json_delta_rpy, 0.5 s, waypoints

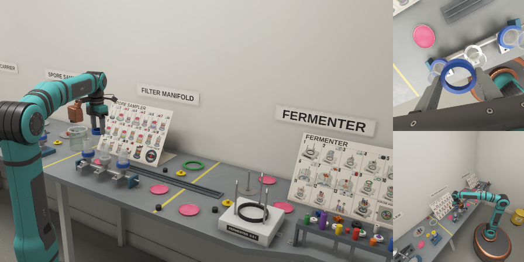R 449 357 230, 0 1 -100, 13 -99 -1, 58. Base. Camera -167 -1050 745, 62 72 -33, 76 -64 3

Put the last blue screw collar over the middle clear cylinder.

{"arm": {"position": {"x": 3.6, "y": -42.3, "z": -35.0}, "rotation": {"roll": -0.6, "pitch": -0.1, "yaw": 18.3}, "grip": 0.44}, "base": {"forward": -0.2, "left": -0.2, "turn_left": 0.0}}
